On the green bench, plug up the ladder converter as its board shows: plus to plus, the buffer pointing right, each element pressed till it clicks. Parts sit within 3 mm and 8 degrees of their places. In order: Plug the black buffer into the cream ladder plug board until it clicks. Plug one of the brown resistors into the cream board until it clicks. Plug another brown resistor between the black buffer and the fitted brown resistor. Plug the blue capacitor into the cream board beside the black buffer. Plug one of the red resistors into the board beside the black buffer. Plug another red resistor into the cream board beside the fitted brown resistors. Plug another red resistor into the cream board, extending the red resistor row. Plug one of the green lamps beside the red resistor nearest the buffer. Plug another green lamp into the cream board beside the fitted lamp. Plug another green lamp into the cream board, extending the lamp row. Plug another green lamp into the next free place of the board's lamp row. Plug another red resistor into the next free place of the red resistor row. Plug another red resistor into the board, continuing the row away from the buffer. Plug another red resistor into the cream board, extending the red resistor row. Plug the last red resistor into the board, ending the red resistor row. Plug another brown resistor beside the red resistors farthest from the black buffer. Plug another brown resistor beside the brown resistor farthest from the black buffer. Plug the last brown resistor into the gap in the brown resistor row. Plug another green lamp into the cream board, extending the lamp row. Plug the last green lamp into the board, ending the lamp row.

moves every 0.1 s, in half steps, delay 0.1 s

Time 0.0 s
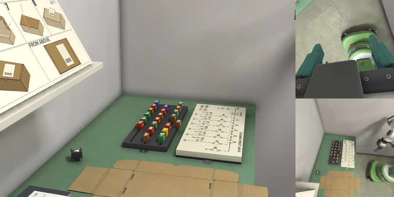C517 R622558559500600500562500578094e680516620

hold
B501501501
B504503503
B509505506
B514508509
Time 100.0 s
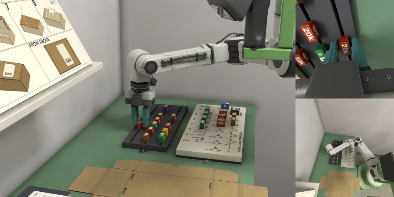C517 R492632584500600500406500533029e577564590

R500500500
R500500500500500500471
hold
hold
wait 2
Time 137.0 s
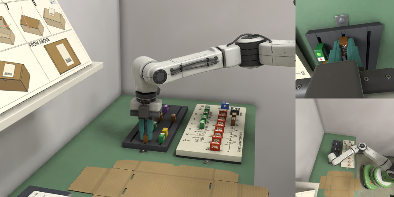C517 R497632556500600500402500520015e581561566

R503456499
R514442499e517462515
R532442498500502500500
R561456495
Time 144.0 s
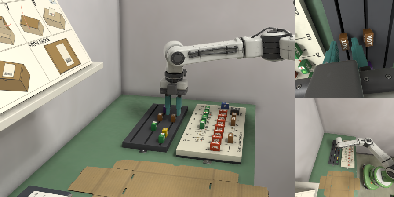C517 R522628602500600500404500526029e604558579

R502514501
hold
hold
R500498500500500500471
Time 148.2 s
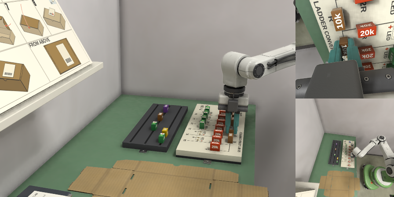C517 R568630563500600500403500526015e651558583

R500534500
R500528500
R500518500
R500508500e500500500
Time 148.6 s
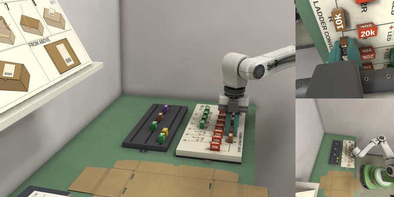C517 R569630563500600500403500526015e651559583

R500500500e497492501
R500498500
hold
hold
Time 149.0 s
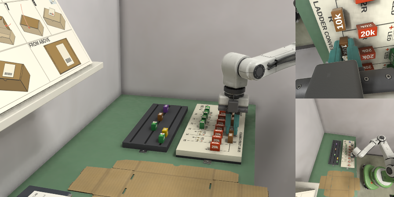C517 R569630563500600500403500526015e651558583

R500498500500500500514
hold
hold
hold
R500498500
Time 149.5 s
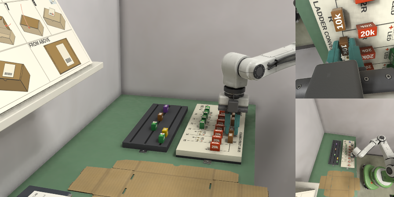C517 R568630563500600500403500526024e651557583

hold
R500490500
R500474500
R494466506
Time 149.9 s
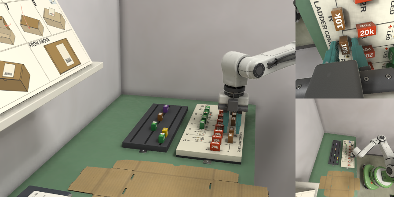C517 R568628563500600500403500526029e651557583

R483470513
R460480527
R435490545
R414496560
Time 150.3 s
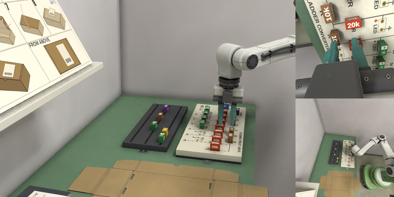C517 R563623567500600500403500526029e648553584

R401500571500502500500e412498503
R396500575e403500497
R393498576e397502492
R393500576e397504484
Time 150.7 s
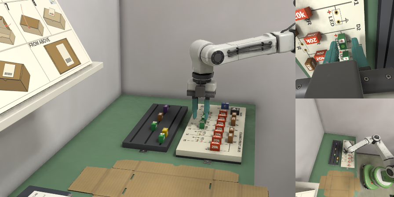C517 R542623583500600499404501527029e630554584

R393500576e388506476
R399500574e386506468
R405500568e385510458
R425504555e399510458
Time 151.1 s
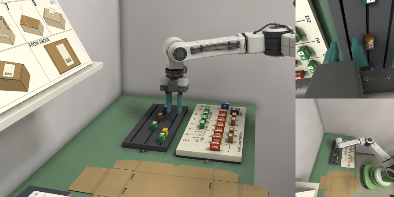C517 R520623598501600499404501527029e606555580

R450514535
R473516521
R489508510
hold
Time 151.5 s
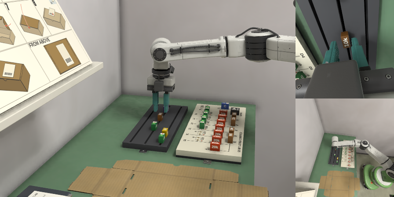C517 R510625605500600499404500527029e589557572

hold
R500516500
R498532499500498500500
R498534499
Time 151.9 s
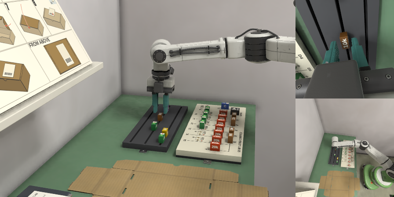C517 R510628605500600500404500527029e589558572

R500522500
R502510501
hold
hold
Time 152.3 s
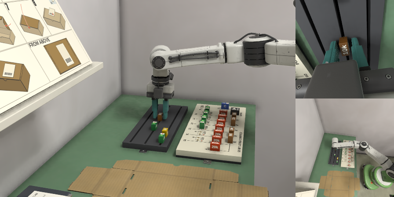C517 R510632605500600500403500526029e588561571

R500500500500500500471
hold
hold
hold
hold
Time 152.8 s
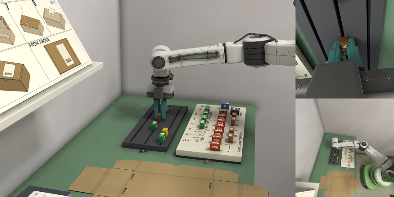C517 R510632605500600500403500526015e588561571

hold
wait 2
R501476498
R503454499
R515442495e522462518
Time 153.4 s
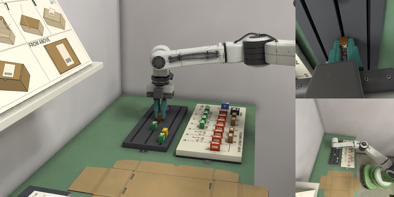C517 R510630605500600500403500526015e588561571

R529444487
R556458473
R579476462
R601490454e619484542
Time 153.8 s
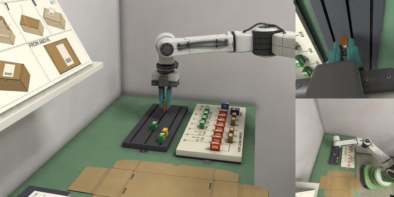C517 R516619602500600500403500526015e599554577

R610496450e619486532
R614500447e621490524
R612500446e616494514
R612502446e611496506
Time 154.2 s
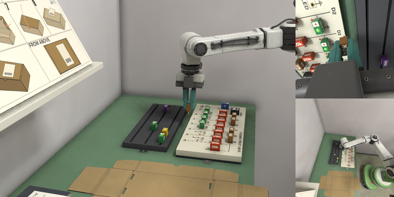C517 R538618592500600501403499526015e624551584

R612502446e610496499
R606510449e602502494
R594520457e588508490
R568530469
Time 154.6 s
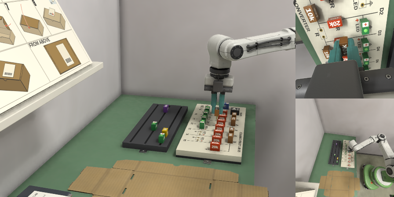C517 R562619580500600500403500526015e647551584

R542532481
R518522490
hold
hold
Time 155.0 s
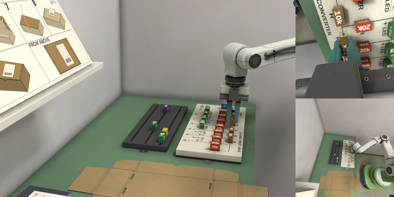C517 R572625576500600500403500526015e657554582

hold
hold
R502508501
R502516501
R500522500
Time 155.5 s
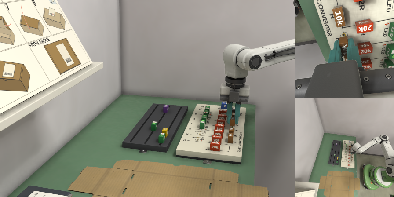C517 R572626576500600500403500526015e657554582

R500522500
R500524500
R500524500
R500526500
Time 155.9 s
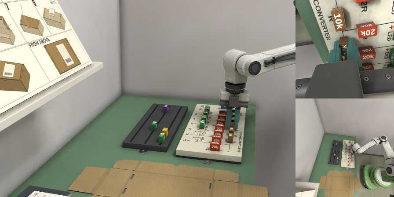C517 R572630576500600500403500526015e657557582

R500532500
R500528500
R500518500
R500508500
R500500500
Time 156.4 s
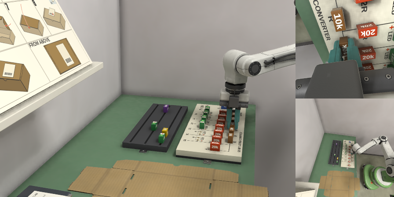C517 R572630576500600500403500526015e657558582

R500498500
hold
hold
R500498500500502500514
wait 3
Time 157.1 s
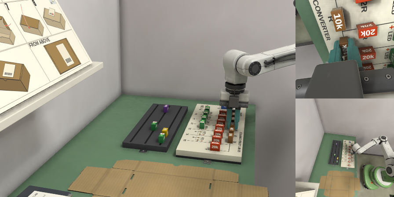C517 R572630576500600500403500526018e657558582

R500498500500500500500
hold
R500490500
R500474500e502478501
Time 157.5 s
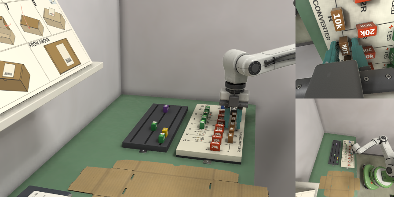C517 R572630576500600500403500526029e657558582

R493466500e493470503
R480468502e481480505
R454478503e453490509
R424488505e423500512
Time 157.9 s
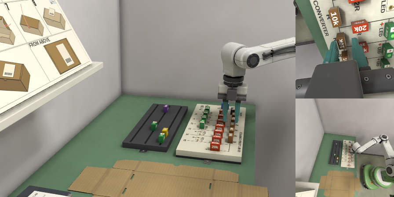C517 R569623576500600500404500526029e655553583

R400498507e398506510
R384500509e385508505
R379498511e380504497
R377500510e378504489
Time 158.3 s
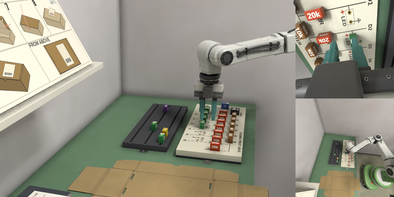C517 R547623578500600500403500526029e635554585

R377500510e383504481
R377500510e381504472
R382498510e386504464
R390500508e392510458
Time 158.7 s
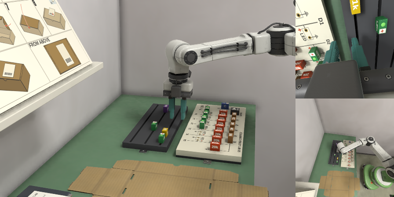C517 R521623580500600499404501526029e609554581

R412502510e410506459
R442518507e437512469
R469514505
R489510503
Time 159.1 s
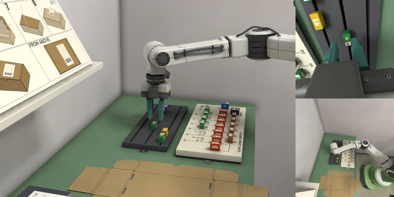C517 R504625581500600499404501526029e590556573

hold
hold
hold
R501516498
R501532498500498500500
